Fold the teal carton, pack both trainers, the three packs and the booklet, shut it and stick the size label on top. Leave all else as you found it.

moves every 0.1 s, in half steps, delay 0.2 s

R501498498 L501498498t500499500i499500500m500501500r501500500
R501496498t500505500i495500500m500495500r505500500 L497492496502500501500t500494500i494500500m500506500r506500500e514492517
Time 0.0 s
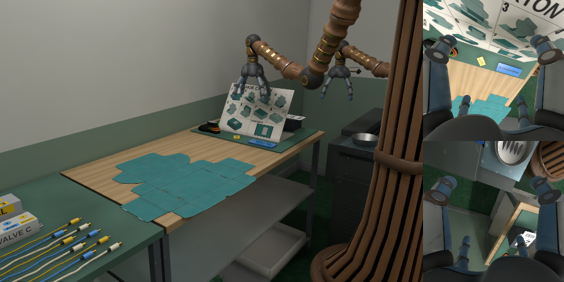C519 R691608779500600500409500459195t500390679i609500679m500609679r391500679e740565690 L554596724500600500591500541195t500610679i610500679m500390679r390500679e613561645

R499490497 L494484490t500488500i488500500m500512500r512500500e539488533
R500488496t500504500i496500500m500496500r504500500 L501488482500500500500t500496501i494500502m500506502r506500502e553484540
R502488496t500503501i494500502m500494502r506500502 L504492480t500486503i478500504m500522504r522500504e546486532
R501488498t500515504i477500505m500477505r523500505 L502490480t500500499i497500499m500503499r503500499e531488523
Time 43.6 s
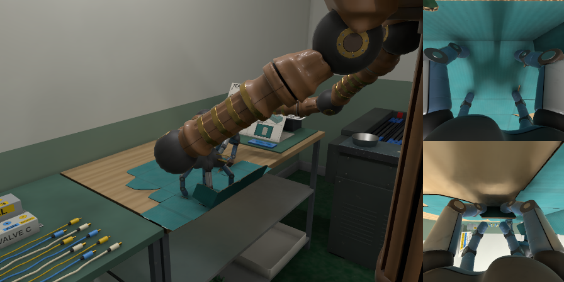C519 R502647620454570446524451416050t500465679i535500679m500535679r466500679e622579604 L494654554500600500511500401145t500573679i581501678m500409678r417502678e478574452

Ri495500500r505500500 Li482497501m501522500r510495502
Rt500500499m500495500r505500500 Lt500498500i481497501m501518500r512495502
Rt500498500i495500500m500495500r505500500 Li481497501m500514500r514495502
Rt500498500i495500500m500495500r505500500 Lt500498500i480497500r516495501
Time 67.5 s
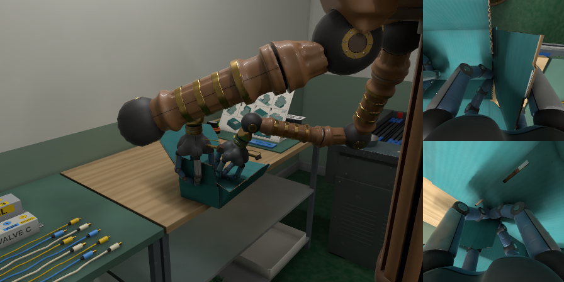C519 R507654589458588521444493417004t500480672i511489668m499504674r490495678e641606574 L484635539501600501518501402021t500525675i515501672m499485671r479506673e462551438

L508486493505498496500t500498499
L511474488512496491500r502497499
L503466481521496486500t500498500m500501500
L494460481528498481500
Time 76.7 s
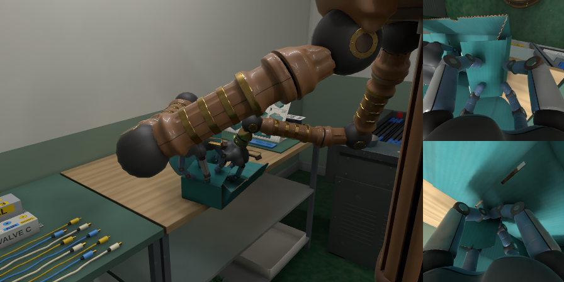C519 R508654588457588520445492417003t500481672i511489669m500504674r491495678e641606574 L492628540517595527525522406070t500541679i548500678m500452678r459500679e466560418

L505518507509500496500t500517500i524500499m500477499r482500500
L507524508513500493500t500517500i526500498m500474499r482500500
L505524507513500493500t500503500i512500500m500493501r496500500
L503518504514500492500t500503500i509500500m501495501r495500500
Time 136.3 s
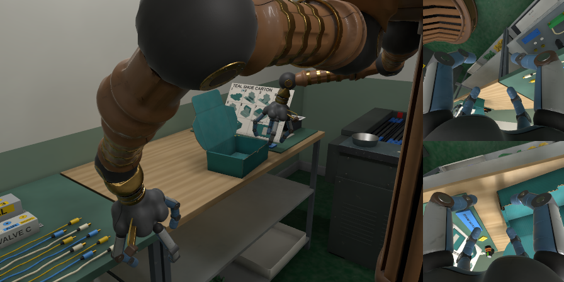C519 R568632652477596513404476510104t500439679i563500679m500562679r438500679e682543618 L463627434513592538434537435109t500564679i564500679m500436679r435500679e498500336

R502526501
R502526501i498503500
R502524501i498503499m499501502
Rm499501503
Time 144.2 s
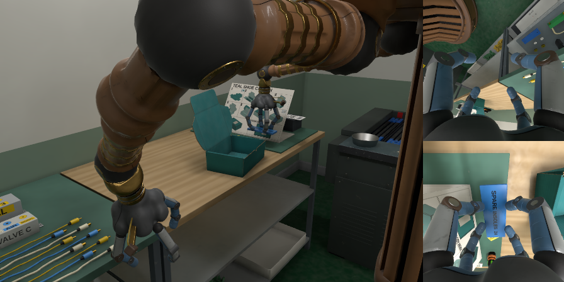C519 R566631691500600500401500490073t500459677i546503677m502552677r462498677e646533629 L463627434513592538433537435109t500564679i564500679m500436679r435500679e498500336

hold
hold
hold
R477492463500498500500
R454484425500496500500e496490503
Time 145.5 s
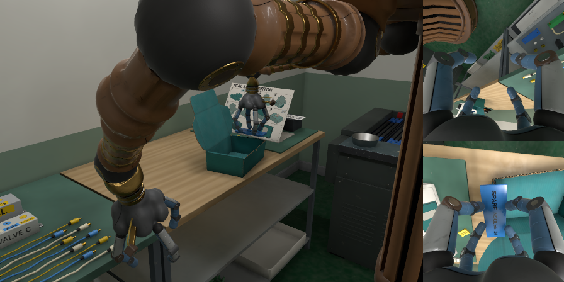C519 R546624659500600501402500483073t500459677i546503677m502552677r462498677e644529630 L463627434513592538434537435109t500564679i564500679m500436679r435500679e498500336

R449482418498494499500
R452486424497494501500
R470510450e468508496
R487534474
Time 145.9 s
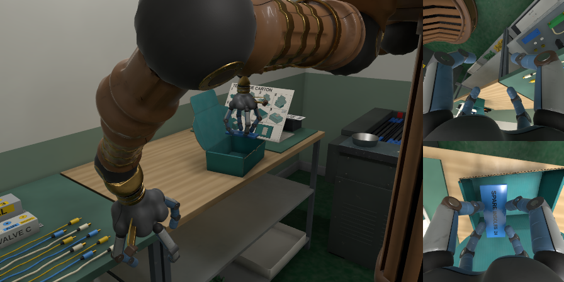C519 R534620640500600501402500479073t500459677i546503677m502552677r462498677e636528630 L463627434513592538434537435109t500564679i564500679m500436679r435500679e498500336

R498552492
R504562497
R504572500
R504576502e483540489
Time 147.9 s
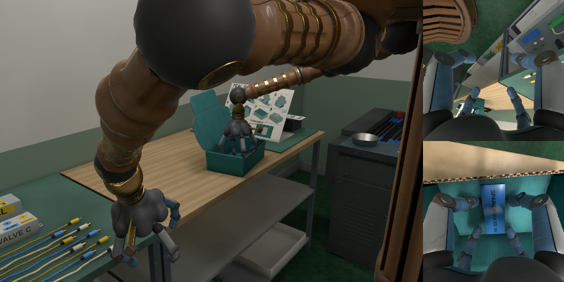C519 R529647633500600500403500478094t500443679i556500678m500557679r443500679e628544625 L463627434513592538434537435109t500564679i564500679m500436679r435500679e498500336

R503398499e505440516
R506400497t500497500i504500500m500503500r497500500
R521404491t500495500i506500500m500505500r495500500
R534414484
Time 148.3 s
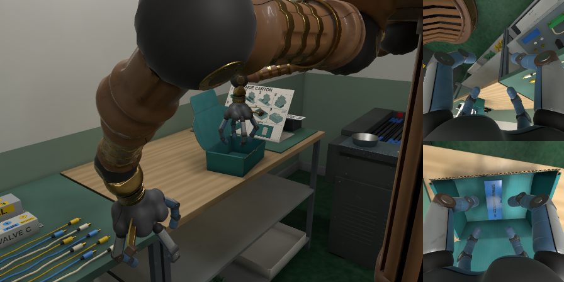C519 R529626632499600501403500478094t500443679i556500678m500557679r443500679e631533629 L463627434513591538434537435109t500564679i564500679m500436679r435500679e498500336

R526448487
R512482495
Re493494501
hold
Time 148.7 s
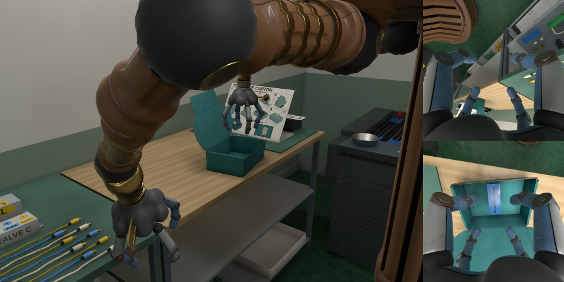C519 R534612630499600501403499478103t500439679i561500678m500561679r439500679e638525630 L463626434513591538434537435109t500564679i564500679m500436679r435500679e498500336

R500500500
hold
hold
L504496500
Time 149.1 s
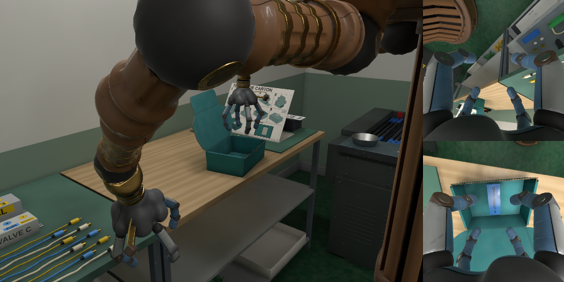C519 R534612630500600500403500478103t500439679i562500678m500562679r439500679e637524631 L463627434513592538434537435109t500564679i564500679m500436679r435500679e498500336

R504500502
R504500502
hold
hold
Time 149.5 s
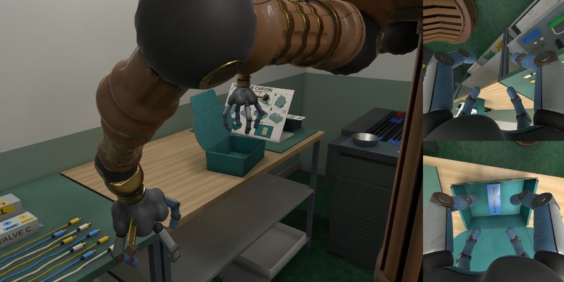C519 R534612630500600500403500478103t500439679i562500678m500562679r439500679e637524631 L463626434513592538433537435109t500564679i564500679m500436679r435500679e498500336

R538460514i499500500m500499500
R573420526t500501500i500500501m500500501
R588404532t500504500i495500500m500495500r505500500e579444502
R588408530t500502500i498500500m500498500r502500500e574442497
R586408531t500503499i495500499m500495499r505500499e577448492
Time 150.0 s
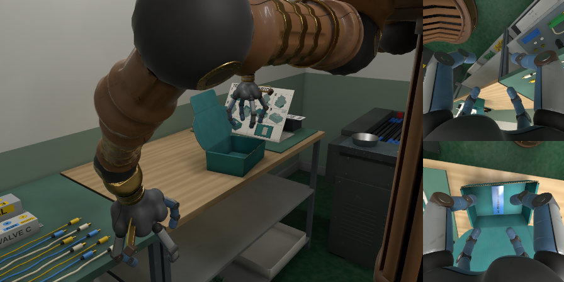C519 R541604633500600500403500478103t500439679i561500679m500561679r439500679e646520631 L463627434513591538433537435109t500564679i564500679m500436679r435500679e498500336

R578414529t500499500i501500500m500501500r499500500e567454489 Le493498505
R549448520 Le496504503
hold
R503498499
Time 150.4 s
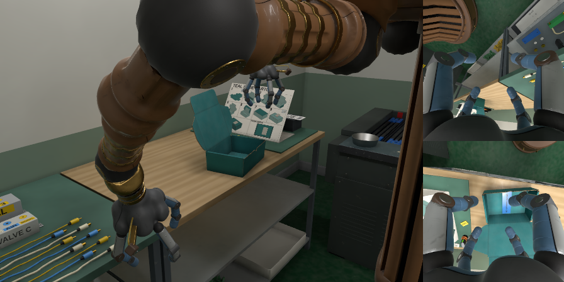C519 R559584640499600500403499478096t500442678i558500678m500558678r442500678e664508629 L463626434513591538434537435109t500564679i564500679m500436679r435500679e498499336

hold
hold
B500497501
B501491505
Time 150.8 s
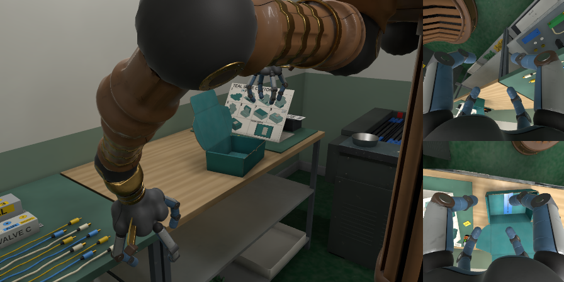C519 R561582640500600500403500477099t500440679i559500679m500559679r441500679e665507629 L463626434513592538434537435109t500564679i564500679m500436679r435500679e498500336

B502484509
B503477512
B503471514
L505496503 B504466518
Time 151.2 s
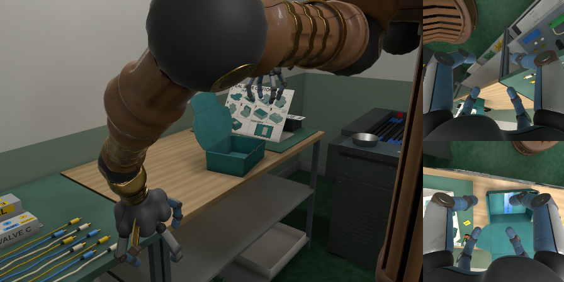C519 R560581642500600500403500476099t500440679i559500679m500559679r441500679e665507633 L465627435513591539435537434109t500564679i564500679m500436679r435500679e502500337

B505461521
B506455524
B506450527
B507446529
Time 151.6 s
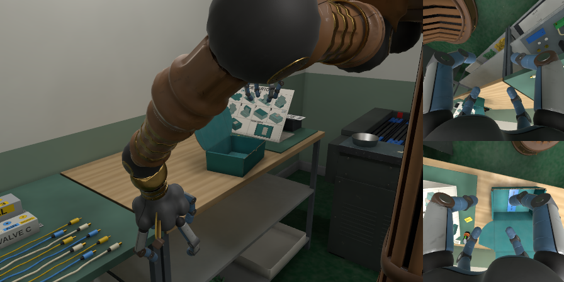C519 R559582652500600500404500471099t500440679i559500679m500559679r441500679e663507648 L475626440510592539438537431109t500564679i564500679m500436679r435500679e516500344

B508443530
B508439532
B508436534
B509434535
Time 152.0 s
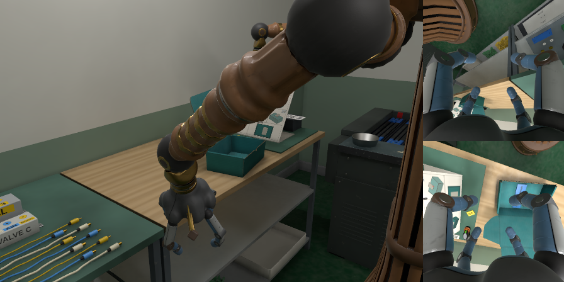C519 R554582666500600500407500463099t500440679i559500679m500559679r441500679e658507671 L489626448507591540444537425109t500564679i564500679m500436679r435500679e539500356

B510433536
B510432536
B509432536
B509433536
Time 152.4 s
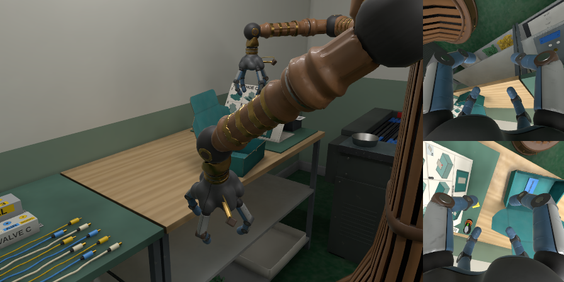C519 R547582684500600500412500453099t500440679i559500679m500559679r441500679e650507700 L506626459503591540453537420109t500564679i564500679m500436679r435500679e565500373

B509434536
B509435535
B509437534
B508440532
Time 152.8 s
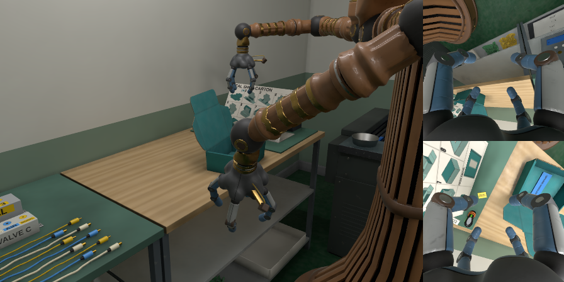C519 R537582701500600500418500443099t500440679i559500679m500559679r441500679e638507728 L522626473498592540462537415109t500564679i564500679m500436679r435500679e590500394

B508443530
B507447528
B506451526
B505456523
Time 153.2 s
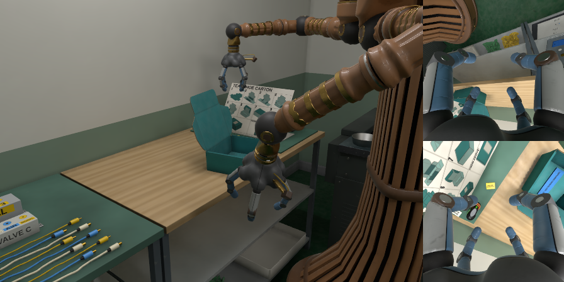C519 R527582715500600500424500435099t500440679i559500679m500559679r441500679e624507752 L534626487494592540471536412109t500564679i564500679m500436679r435500679e610500415

B505462521
B504468518
B503473514
B502479511
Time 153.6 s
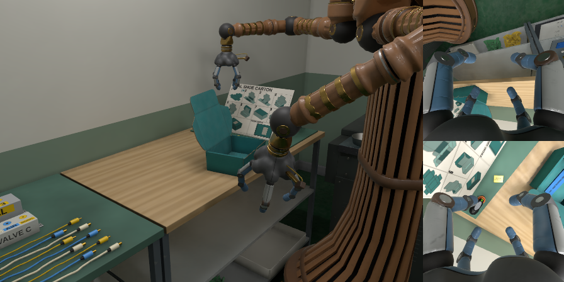C519 R518582725500600500429500430099t500440679i559500679m500559679r441500679e613507769 L542626499491592539477536410109t500564679i564500679m500436679r435500679e623500432

B502486508
B501492504
hold
hold
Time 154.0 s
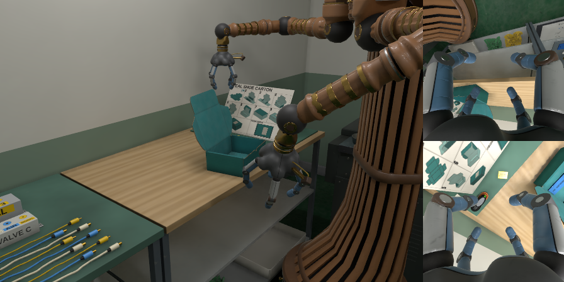C519 R514582730500600500431500427099t500440679i559500679m500559679r441500679e607507777 L546626504490592539481536409109t500564679i564500679m500436679r435500679e630500440

hold
hold
L502498501498500499500
hold
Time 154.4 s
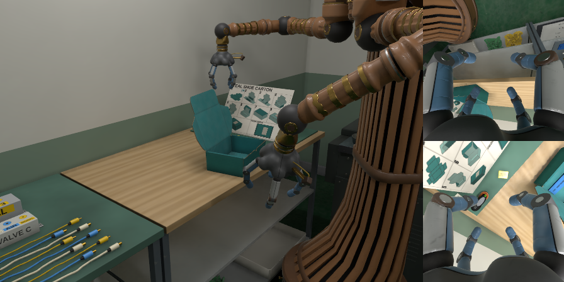C519 R514582729500600500431500427099t500440679i559500679m500559679r441500679e607507778 L546626504490592539481537409109t500564679i564500679m500436679r435500679e630500441

hold
hold
hold
R485522540500480500500
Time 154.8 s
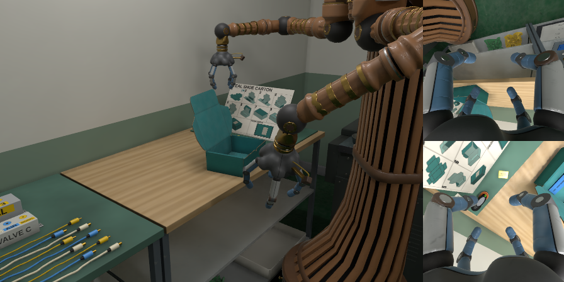C519 R514582730500600500431500427099t500440679i559500679m500559679r441500679e607507778 L546626504490592538481536409109t500564679i564500679m500436679r435500679e629499441

R467544578500460500500
R459554592500454500500e487526495
R458554593499454502500e483522493
R460552594501456503500
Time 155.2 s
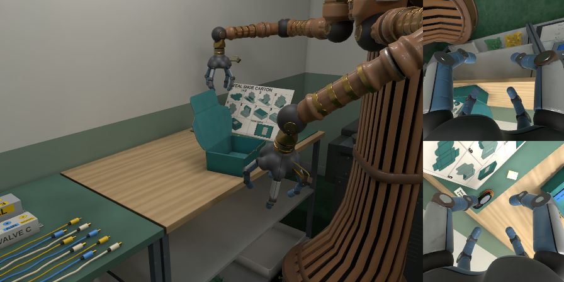C519 R509588740501600499447500415099t500440679i560500679m500560679r441500679e606510777 L546626504490592538481536409109t500564679i564500679m500436679r435500679e629499441

R462550591503454504500
R465554586504454502500
R470554581502456501500t500501500i499500500m500499500r501500500e470524484
R478560570502464501500
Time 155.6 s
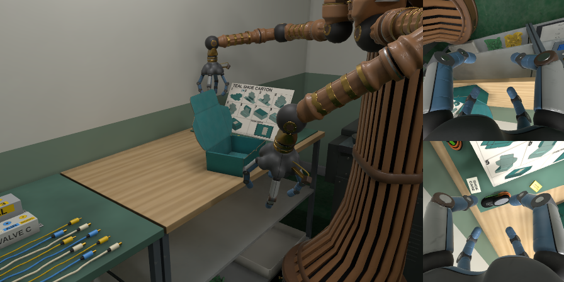C519 R500600761501600499479499402099t500440679i560500679m500560679r441500679e603516776 L546626504490592538481536409109t500564679i564500679m500436679r435500679e629499441

R485564560503474504500
R498572546503484504500
R508576541504490502500
R511580533504492502500e492538489
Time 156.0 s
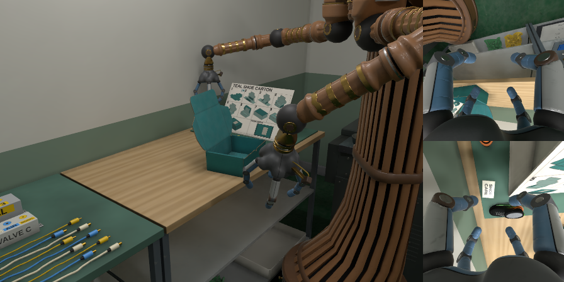C519 R495614775501600499504499400098t500441679i559500679m500559679r441500679e598523773 L546626504490592538481536409109t500564679i564500679m500436679r435500679e629499441

R513574527501492503500
R509544516
R504514505
hold
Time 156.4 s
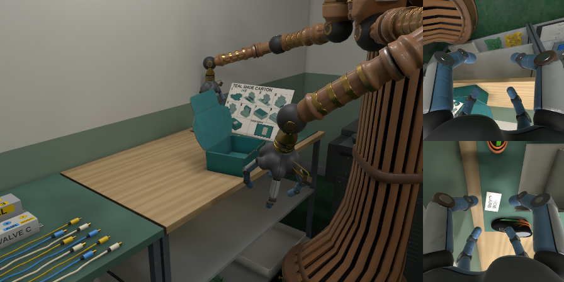C519 R497631782501600499510499401098t500441679i559500679m500559679r441500679e597532771 L546626504490592538481536409109t500564679i564500679m500436679r435500679e629499441

hold
R503496499502500501500
hold
R501514498500510500500t500501500m500499500
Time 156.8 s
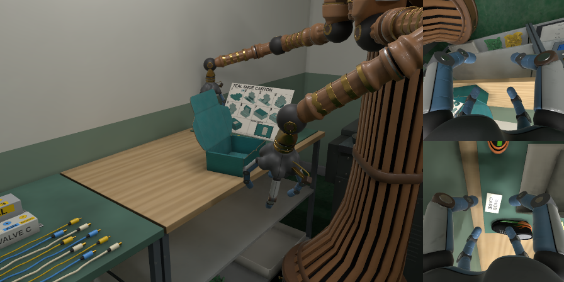C519 R497631782500600499510499401098t500441679i559500679m500559679r441500679e597533771 L546626504490592538481536409109t500564679i564500679m500436679r435500679e629499441

R497542496500526500500t500506499i492500499m500491499r508500499
R496562495500528500500t500502500i498500500m500498500r502500500
R498570495t500505499i494500499m500494499r506500499e477536476
R501562498t500499501i501500501m500502501r499500501
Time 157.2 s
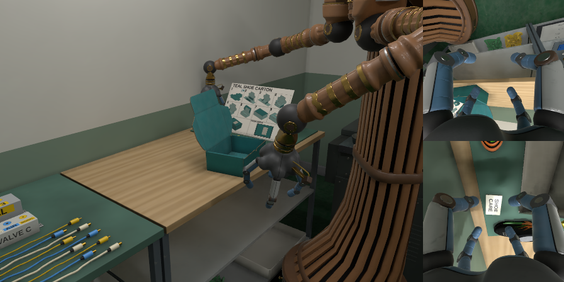C519 R497637782500600500498500400090t500444679i555500678m500555678r445500678e596536769 L546626504490592538481536409109t500564679i564500679m500436679r435500679e629499441

R503546499502500501500
R503528499t500504501i497500501m500496501r503500501
R504510500t500506500i495500500m500495500r505500500
Rt500506500i495500500m500494500r506500500
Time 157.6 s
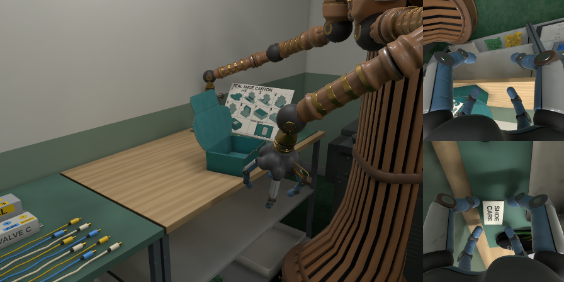C519 R496650782500600500494500400091t500444679i555500679m500555679r445500679e593543765 L546626504490592538481536409109t500564679i564500679m500436679r435500679e629499441

Rt500506500i495500500m500494500r506500500
Rt500506500i495500500m500494500r505500500
Rt500506500i495500500m500494500r505500500
Rt500506500i495500500m500494500r505500500
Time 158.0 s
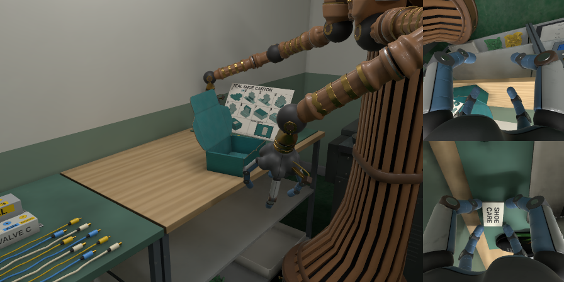C519 R496651782500600500494500400075t500453679i549500679m500548679r452500679e593544765 L546626504490592538481536409109t500564679i564500679m500436679r435500679e629499441

Rt500506500i495500500m500494500r505500500
Rt500500499i495500500m500499500r501500500
Rt500499499i494500499
Ri494500499
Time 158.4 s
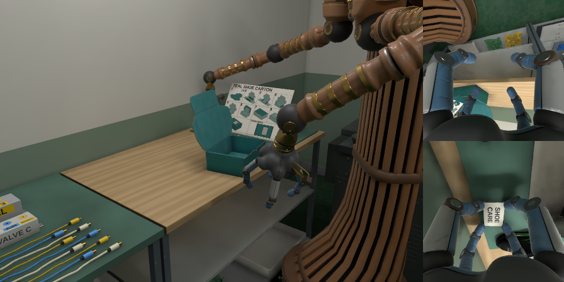C519 R496650782500600500494500400064t500459680i544500679m501542680r457500679e593544765 L546626504490592538481536409109t500564679i564500679m500436679r435500679e629499441

Rt500504499i495500498m499494498r506500498
Rt500512496i484499494m500482493r517500494
Rt500519492i474499488m500472488r527500488
Rt500519492i471498487m499470487r530502487
Rm496473487 L500500500
